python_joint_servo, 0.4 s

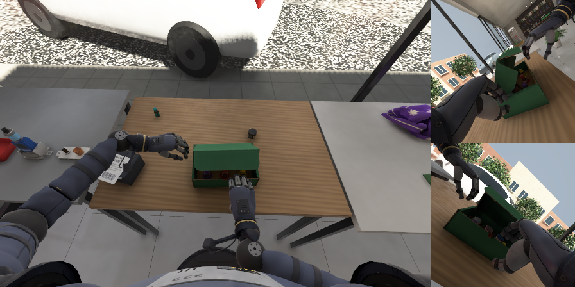R joints -7 29 -64 119 -65 -66 79, 361 -62 93, 59 0 -81, 81 8 59, 55, tips 14 12 125, 21 82 125, 4 82 125, -13 82 121, -28 84 109. L joints 25 39 -40 81 112 -57 -81, 496 128 96, 5 -48 -87, -18 86 -48, 8, tips 15 -35 125, 21 -58 125, 4 -58 125, -13 -59 121, -28 -61 109. Torso joints 805. Base. Head 0 54. Camera 123 1 706, 58 0 -81, 0 -100 0
right.servo_j([-0.129, 0.507, -1.110, 2.085, -1.143, -1.144, 1.379])
right.gripper.move(0.055)
right.move_thumb(0.014, 0.012, 0.125)
right.move_index(0.021, 0.082, 0.125)
right.move_middle(0.004, 0.082, 0.125)
right.move_ring(-0.013, 0.082, 0.121)
right.move_little(-0.028, 0.084, 0.109)
left.servo_j([0.444, 0.676, -0.690, 1.414, 1.959, -0.999, -1.412])
left.gripper.move(0.008)
left.move_thumb(0.015, -0.035, 0.125)
left.move_index(0.021, -0.058, 0.125)
left.move_middle(0.004, -0.058, 0.125)
left.move_ring(-0.013, -0.059, 0.121)
left.move_little(-0.028, -0.061, 0.109)
torso.move(0.805)
base.move(0.000, 0.000, 0.000)
head.move(0.001, 0.950)

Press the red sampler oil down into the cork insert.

right.servo_j([-0.074, 0.389, -1.052, 1.947, -1.092, -1.185, 1.362])
right.move_thumb(0.015, 0.012, 0.125)
right.move_ring(-0.013, 0.083, 0.121)
left.servo_j([0.284, 0.644, -0.629, 1.400, 2.080, -0.990, -1.668])
left.move_thumb(0.016, -0.035, 0.125)
left.move_middle(0.004, -0.058, 0.126)
left.move_ring(-0.013, -0.059, 0.122)
head.move(0.000, 0.948)
